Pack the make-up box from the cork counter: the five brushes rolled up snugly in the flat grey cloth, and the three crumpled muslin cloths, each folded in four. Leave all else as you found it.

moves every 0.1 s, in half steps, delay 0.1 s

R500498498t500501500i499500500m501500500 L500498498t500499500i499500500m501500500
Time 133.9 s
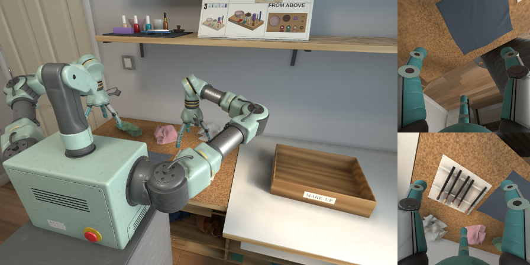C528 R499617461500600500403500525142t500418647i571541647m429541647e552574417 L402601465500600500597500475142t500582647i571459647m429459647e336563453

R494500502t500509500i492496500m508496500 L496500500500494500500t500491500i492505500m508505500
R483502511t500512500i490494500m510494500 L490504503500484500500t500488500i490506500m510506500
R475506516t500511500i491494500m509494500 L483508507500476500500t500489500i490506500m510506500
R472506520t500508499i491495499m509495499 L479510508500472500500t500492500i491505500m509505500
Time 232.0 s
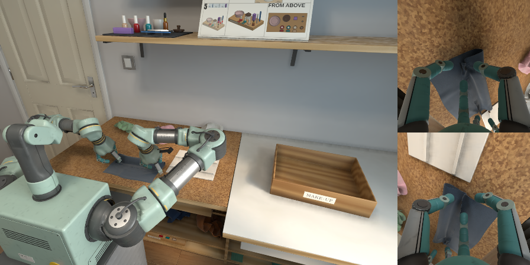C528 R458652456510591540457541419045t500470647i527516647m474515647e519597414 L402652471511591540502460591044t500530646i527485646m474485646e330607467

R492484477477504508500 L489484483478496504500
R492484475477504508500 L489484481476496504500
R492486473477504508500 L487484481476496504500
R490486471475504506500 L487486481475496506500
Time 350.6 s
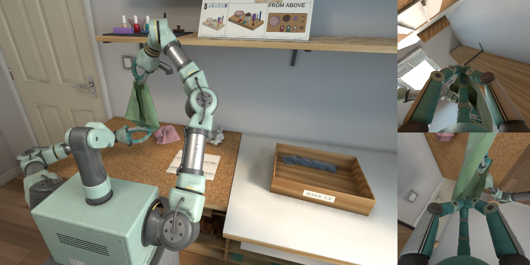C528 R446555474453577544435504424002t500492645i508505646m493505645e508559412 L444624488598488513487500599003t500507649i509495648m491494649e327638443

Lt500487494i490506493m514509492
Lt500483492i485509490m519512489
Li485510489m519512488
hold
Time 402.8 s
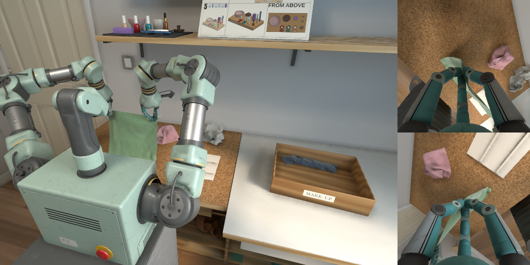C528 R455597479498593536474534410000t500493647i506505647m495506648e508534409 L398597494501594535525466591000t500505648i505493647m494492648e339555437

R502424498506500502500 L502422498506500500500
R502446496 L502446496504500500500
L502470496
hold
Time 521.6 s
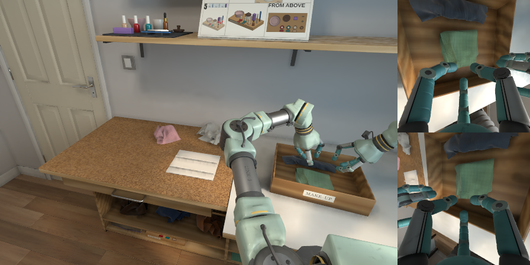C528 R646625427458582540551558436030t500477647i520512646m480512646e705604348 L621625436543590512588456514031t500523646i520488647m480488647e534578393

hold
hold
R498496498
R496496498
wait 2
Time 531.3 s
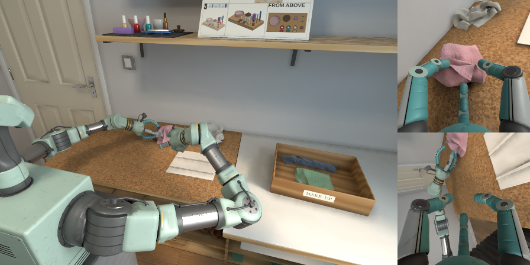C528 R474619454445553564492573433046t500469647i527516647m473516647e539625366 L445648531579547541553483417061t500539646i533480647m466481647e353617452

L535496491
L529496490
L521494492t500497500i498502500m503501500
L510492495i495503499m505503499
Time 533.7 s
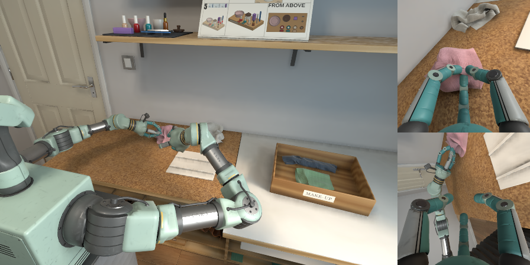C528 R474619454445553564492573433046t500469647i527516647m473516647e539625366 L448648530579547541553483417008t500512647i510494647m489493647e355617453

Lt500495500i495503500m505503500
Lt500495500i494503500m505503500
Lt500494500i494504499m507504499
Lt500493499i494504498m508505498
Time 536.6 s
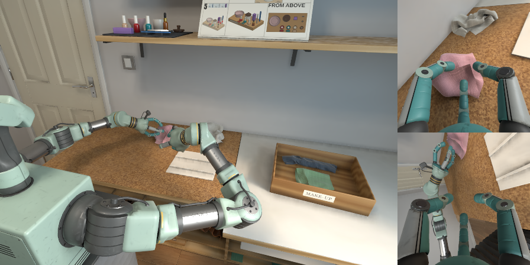C528 R475620456446554564498576435046t500469647i527516647m473516647e539624367 L448642529578547541554481418043t500530647i525485646m475485647e353613453

R501496534520478471500 L444468474486494495500
R501498534520478471500 L446468474486494495500
R501498534520478471500 L450470474486494495500
R499500534520478469500 L452472472488494495500
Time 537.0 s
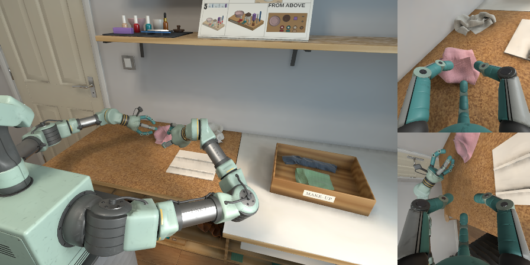C528 R475620461446555564517581444046t500469647i527516647m473516647e538622371 L440638525578548540556474422046t500531647i527484647m473484647e344610453

R499500534520478469500 L454474473486492495500
R497502536520478469500 L454474471481490493500
R499502536520480471500 L456474471475486490500
R497502536520480471500 L458476471471484490500
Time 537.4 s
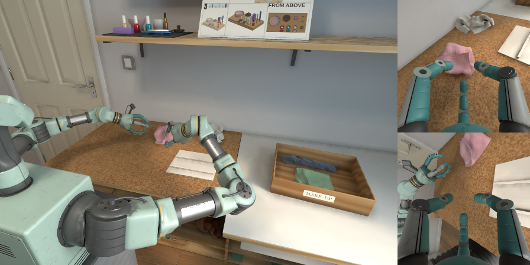C528 R475620468448557563539582458046t500469647i527516647m473516647e536620375 L432634521578549540559464428046t500531647i527484647m473484647e334607452

R497502536520480471500 L460478471469484490500
R495502536520478471500 L460478471467484488500
R495502536520478471500 L458478471467484488500
R493504536520478469500 L458478471467484488500
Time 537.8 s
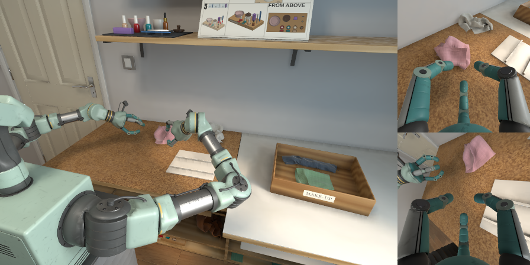C528 R475621475450559564559577476046t500469647i527516647m473516647e533618381 L424630516578551538563445445046t500531647i527484647m473484647e323603449

R495504536520478469500 L460478471469484488500
R495504536520478471500 L462478471469482488500
R495504536520480471500 L462478471469482488500e465484485
R493504538520480471500 L462480469469482488500
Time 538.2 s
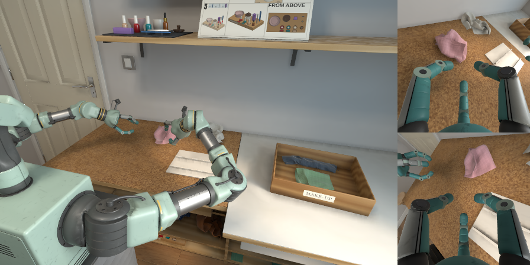C528 R474623482452560564574567493046t500469647i527516647m473516647e530616386 L418627511577552536563432463046t500531647i527484647m473484647e316601446

R493504538520480469500 L462480469469484488500
R493506538520478469500 L462482469467484488500
R493506536520478471500 L464480469467484488500
R493506536520478471500 L464480469467484489500
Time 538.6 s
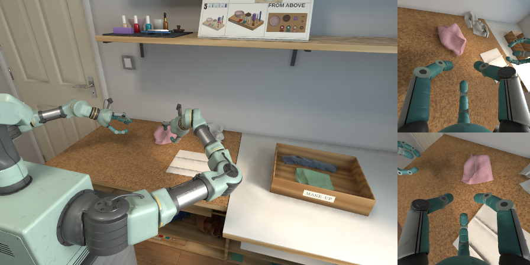C528 R473624489454560565585552511046t500469647i527516647m473516647e527614390 L411624506578553534560422484046t500531647i527484647m473484647e309599443

R493508536520478471500 L466482469469484490500
R491510537520480471500 L466484467469484488500
R491514537520480471500 L466484469469482488500
R489516539520480471500 L466484467467482488500
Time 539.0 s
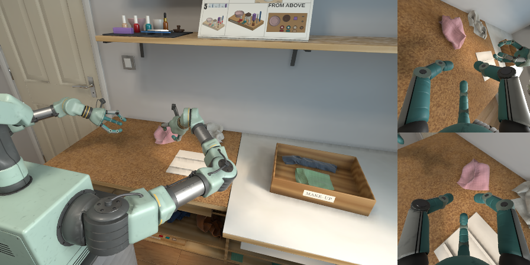C528 R472626496456560567590535528046t500469647i527516647m473516647e523613395 L405621501578554532555416506046t500531647i527484647m473484647e303598439

R487518539520478469500 L468484468467484488500
R485520539520478471500 L470486468469484488500
R485522539520478471500 L472486468469484488500
R485526539520480471500 L472486468469484490500
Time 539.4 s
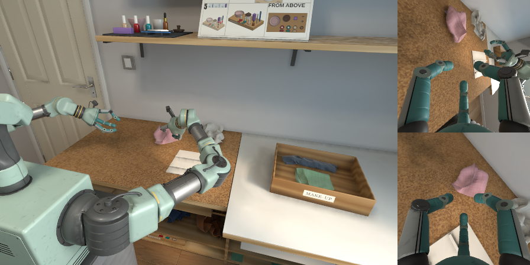C528 R470630503458560568589514543046t500469647i527516647m473516647e519613399 L399619496579554529547416527046t500531647i527484647m473484647e297598436

R483526539520480471500 L472486466467484488500
R481528539520478469500 L472488466469484488500
R481530541520478469500 L474490466469482488500
R479530541520478471500 L477492464469484490500
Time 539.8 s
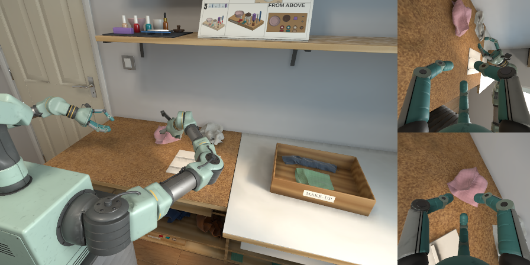C528 R467635510459559570584495554046t500469647i527516647m473516647e515614403 L395618491580553527538419545046t500531647i527484647m473484647e293598432

R479532541520480471500 L478492466469484490500
R479532541520480471500 L486494475479490492500
R479534541520478471500
R479534541520478471500
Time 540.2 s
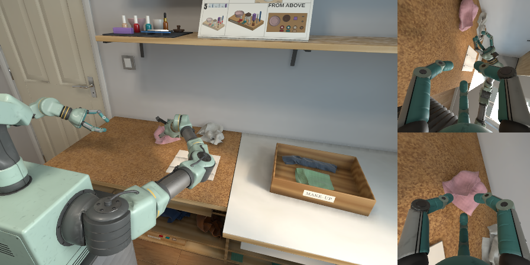C528 R463642519460557571572472563046t500469647i527516647m473516647e506616409 L391617486581553525529426561046t500531647i527484647m473484647e289598428

R479534539520480473500 L502496498500500500500
R484522525513486481500
hold
R498498500502498496500
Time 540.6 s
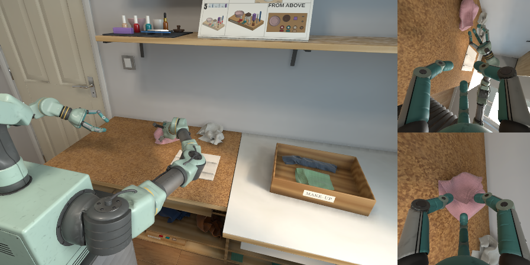C528 R459646524460556572562458566046t500469647i527516647m473516647e500618412 L391617486581553525529426562046t500531647i527484647m473484647e289598428

R502496496
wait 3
R502496496 L502498496
L504500496
hold
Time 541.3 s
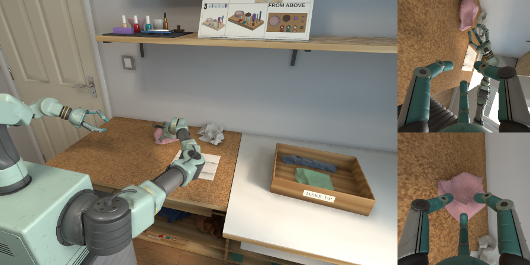C528 R460646525461556573561457566046t500469647i527516647m473516647e499618413 L391617486581553525529426561046t500531647i527484647m473484647e289598428

R502496496
hold
hold
R496502504
R491506511
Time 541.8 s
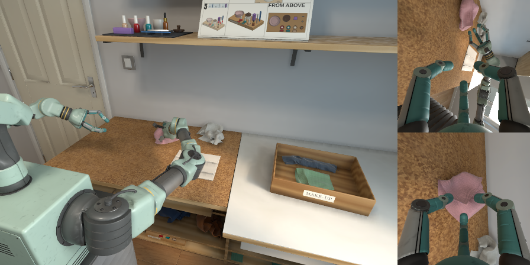C528 R460646525461556573561457566046t500469647i527516647m473516647e499618413 L392617486581553525529426561046t500531647i527484647m473484647e289598428

R487510517 L502496498
R485512519
R485510517
R483510515 L502496496
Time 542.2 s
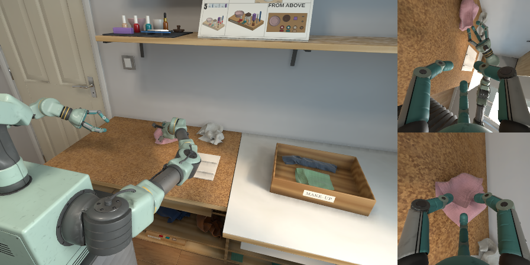C528 R458648528460556573561457567046t500469647i527516647m473516647e494618415 L392617486581553525529426561046t500531647i527484647m473484647e289598429

R483508515
R483508513
R483506511
R489504507t500503500i498498500m503498500
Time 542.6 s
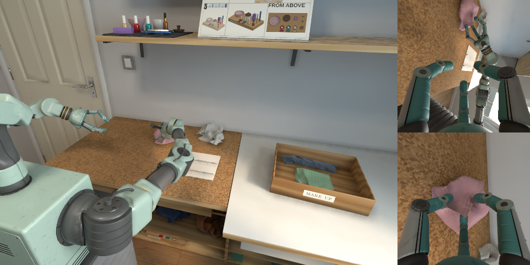C528 R455651531460556573561457567046t500469647i527516647m473516647e487618418 L392617486581553525529426561046t500531647i527484647m473484647e289598429

Rt500504499i496497499m504497499
R502500498t500504500i497499500m502499500
R504498494t500502500i498499500m502499500
R504498494t500505498i494497498m506497498
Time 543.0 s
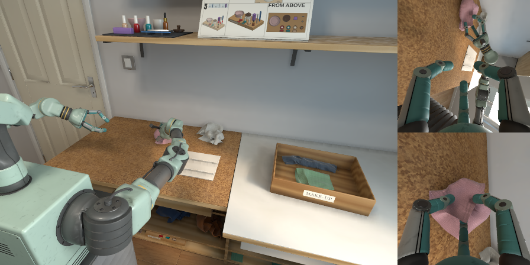C528 R454652533461556573561457566039t500472646i524514646m476514646e484618419 L392617486581553525529426561046t500531647i527484647m473484647e289598429

R504498494t500505500i496498500m504498500
R506498494i497498501m503498501
R506498494t500503501i498499501m502499501
R506498494t500504500i497498500m503498500
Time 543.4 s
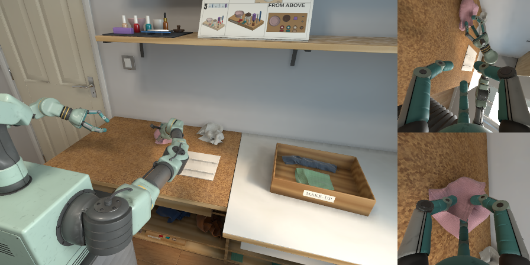C528 R454652533460556573561457567030t500478646i520512646m480512646e483618419 L392617486581553525529426561046t500531647i527484647m473484647e289598429

R506498494t500505500i496497500m504498500
R504498494t500505500i496498500m504498500
R504498494t500504500i496498500m504498500
R504498494t500505500i496498500m504497500
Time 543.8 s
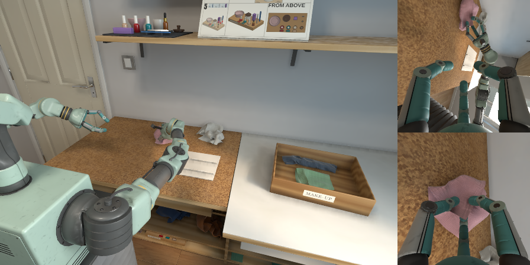C528 R455652533461556573561457566020t500483646i516509647m484509647e483618419 L392617486581553525529426561046t500531647i527484647m473484647e289598429

R506498494t500505500i496498500m504497500
R506498494t500505500i496497500m504498500
Rt500505500i496497500m504498500
Rt500505500i496497500m504498500
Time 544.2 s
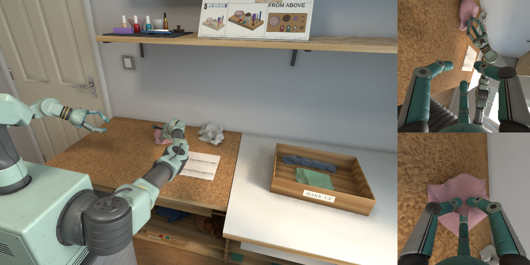C528 R456653533461556573561457566009t500489646i511506647m489507647e483618419 L392617486581553525529426561046t500531647i527484647m473484647e289598429

Rt500505500i495498500m504497500
Rt500505500i495498500m505497500
Rt500506500i495497500m505497500
Rt500507499i494497499m506496499
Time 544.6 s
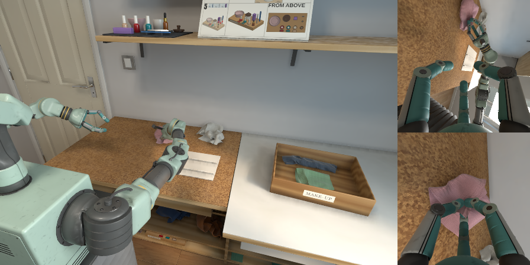C528 R457653533461556573561457566002t500493648i508504647m491506648e483618419 L392617486581553525529426561046t500531647i527484647m473484647e289598429

Rt500507498i494496499m503498498
Rt500508496i494496496m508494495
Rt500512494i488493493m514490492
Rt500516491i483490488m519487488
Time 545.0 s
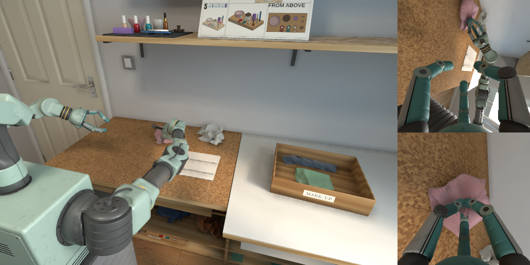C528 R456653533461556573561457566000t500494649i506503648m491507649e483618419 L392617486581553525529426561046t500531647i527484647m473484647e289598429

Rm520487488
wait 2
R501496490
hold
R501496490
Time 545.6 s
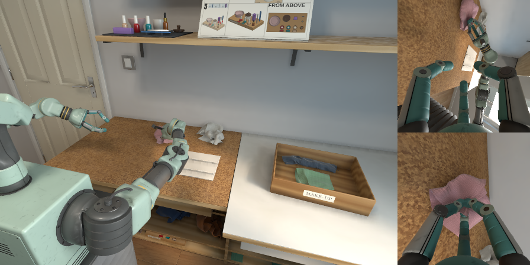C528 R456653533461556573561457566000t500494649i506503648m491507649e483618419 L392617486581553525529426561046t500531647i527484647m473484647e289598429

hold
hold
hold
R495474488498506504500
R490452479496510506500
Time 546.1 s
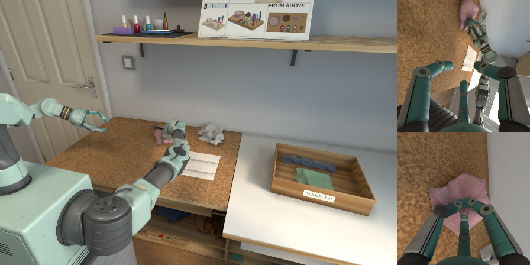C528 R456653533461556573561457566000t500494649i506503648m491507649e485618419 L392617486581553525529426561046t500531647i527484647m473484647e289598429

R488436473493514508500e539480491
R488434469491514507500e533476492 Le504496502
R486434467491514507500
R486432467491514507500
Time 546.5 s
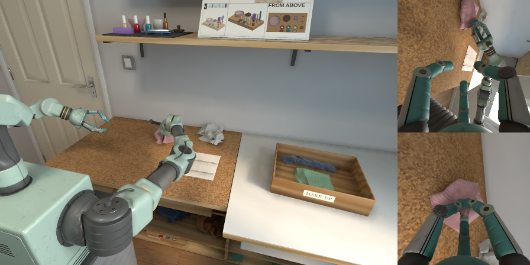C528 R454643529464558573568463563000t500494649i506503648m491507649e493614417 L392617486581553525529426561046t500531647i527484647m473484647e289597428

R489434465491514509500
R489434463491514509500
R489434461487520511500
R489434459485524513500
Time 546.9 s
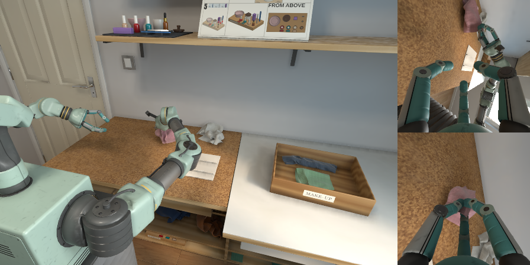C528 R452633524467560573574469559000t500494649i506503648m491507649e497609415 L392617486581553525529426561046t500531647i527484647m473484647e289597428

R487434455483528517500
R488434451483530517500
R488434449483530517500
R488432447483530517500
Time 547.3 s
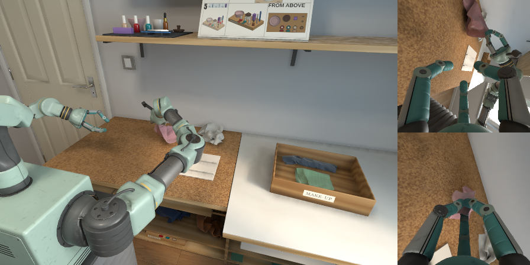C528 R450622517473564572585481549000t500494649i506503648m491507649e500600414 L392617486581553525529426561046t500531647i527484647m473484647e289597428

R486434447481530517500
R486434445481530517500
R486436445481530517500
R486436447483530517500
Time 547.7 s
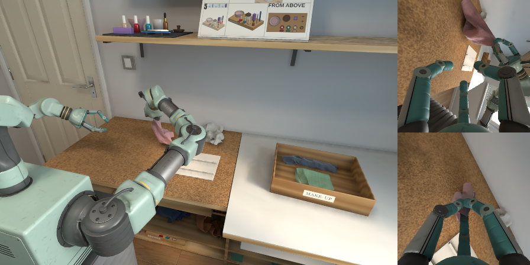C528 R448611508479569569594494534000t500494649i506503648m491507649e500590413 L392617486581553525529426561046t500531647i527484647m473484647e289597428

R486436449483530517500e484454499
R486436449483530517500
R488436449481530517500
R492434449481532519500
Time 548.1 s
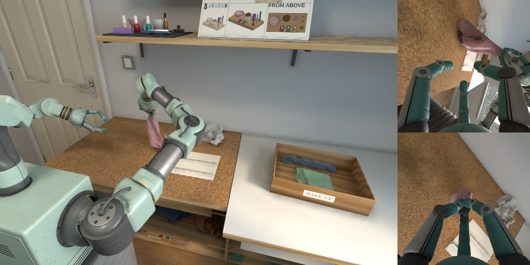C528 R446601499484575565599507516000t500494649i506503648m491507649e499581412 L392617486581553525529426561046t500531647i527484647m473484647e289597428

R494434449481532519500
R498434448481534519500
R498434448481534519500
R502436448479534518500
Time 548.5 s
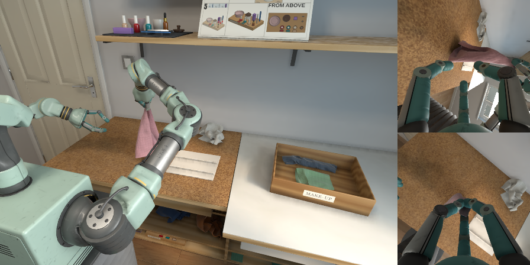C528 R444590491488580558598519495000t500494649i506503648m491507649e496571410 L392617486581553525529426561046t500531647i527484647m473484647e289597428

R504438450481532519500
R505440454481532519500
R505444460481532519500
R507448466481532517500
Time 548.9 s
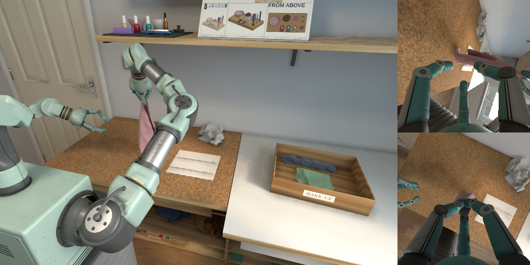C528 R445579482489586551592527473000t500494649i506503648m491507649e493562407 L392617486581553525529426561046t500531647i527484647m473484647e289597428

R506452472483528515500
R508456477485524513500
R510458479489520511500
R509462481489518509500
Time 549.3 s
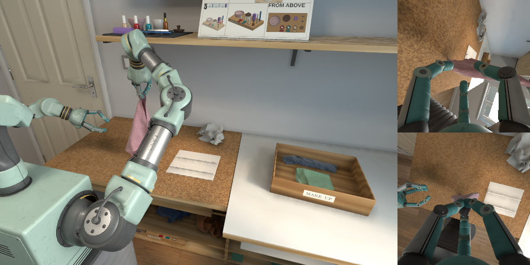C528 R445571477489590543583532454000t500494649i506503648m491507649e489554404 L392617486581553525529426561046t500531647i527484647m473484647e289597428

R509464483489518509500
R509466485489518509500
R511468487491518509500
R509472489491516509500
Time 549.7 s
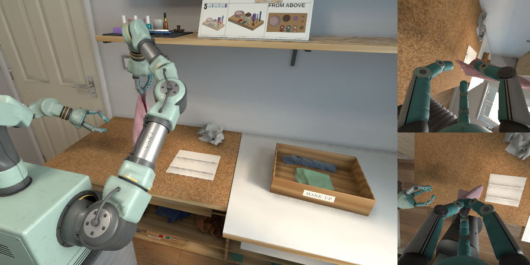C528 R447565475488592538575533443000t500494649i506503648m491507649e485550402 L392617486581553525529426561046t500531647i527484647m473484647e289597428

R509482493494512506500
hold
R502496496
hold
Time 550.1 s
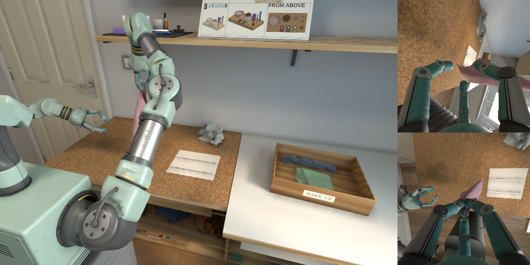C528 R448562473488593535569533436000t500494649i506503648m491507649e483547401 L392617486581553525529426561046t500531647i527484647m473484647e289597428

hold
hold
hold
R502500498
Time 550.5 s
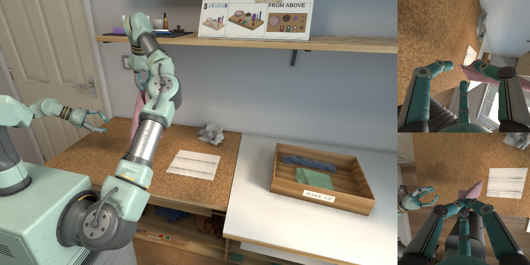C528 R448562473488593535569533436000t500494649i506503648m491507649e482547401 L392617486581553525529426561046t500531647i527484647m473484647e289597428

hold
hold
hold
R502498496500500502500
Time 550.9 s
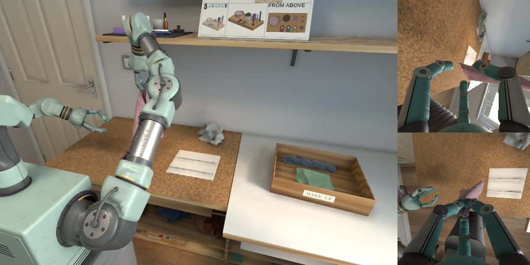C528 R448562474488593535569533436000t500494649i506503648m491507649e482547401 L392617486581553525529426561046t500531647i527484647m473484647e289597428

hold
hold
B498500500
B488500501
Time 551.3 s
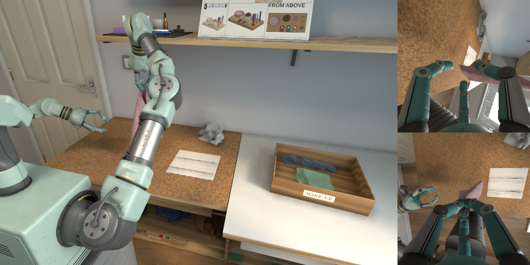C528 R448562474487593535569534436000t500494649i506503648m491507649e482547401 L392617486581553525529426561046t500531647i527484647m473484647e289597428

B472499502
B458499503
B452499504
B454499504
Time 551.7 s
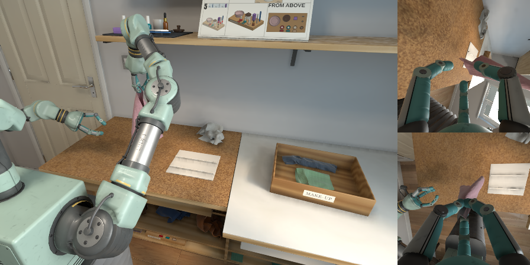C528 R445563466487593534569533436000t500494649i506503648m491507649e480547392 L389618477581553525529427562046t500531647i527484647m473484647e286597418

B465499503
B483500502
hold
hold
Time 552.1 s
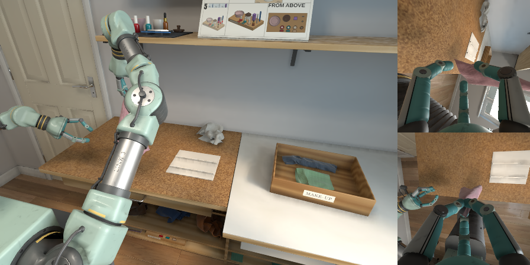C528 R440561448487593535570534437000t500494649i506503648m491507649e475547379 L383616460581552527527426561046t500531647i527484647m473484647e282597403

hold
R499492486
hold
hold
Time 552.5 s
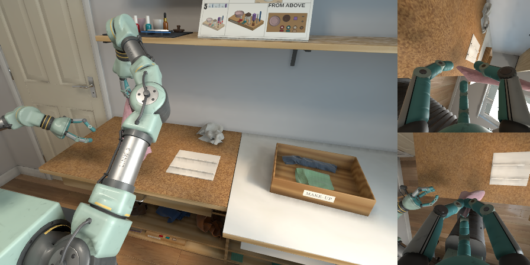C528 R440563452487593534570533437000t500494649i506503648m491507649e476547379 L384618464581553526528427562046t500531647i527484647m473484647e282597404

hold
hold
hold
hold
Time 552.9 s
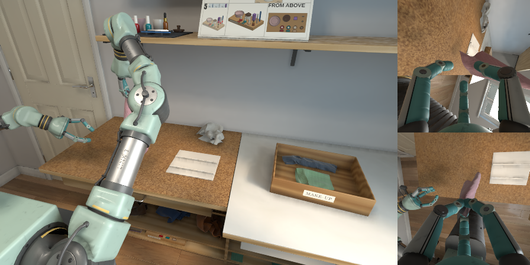C528 R440562451487593535570534437000t500494649i506503648m491507649e475547379 L384617463581553527528426562046t500531647i527484647m473484647e282597403

hold
hold
hold
hold
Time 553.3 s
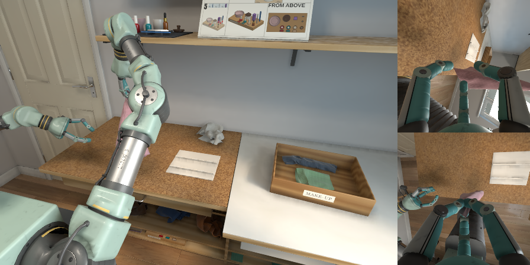C528 R440562451487593535570534437000t500494649i506503648m491507649e476547379 L384617462581553527528426562046t500531647i527484647m473484647e282597403

L502498498
hold
hold
hold
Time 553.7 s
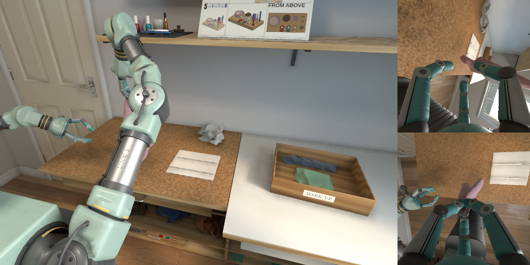C528 R440562451487593535570534437000t500494649i506503648m491507649e476547379 L384617462581553527528426562046t500531647i527484647m473484647e282597403

hold
hold
hold
hold
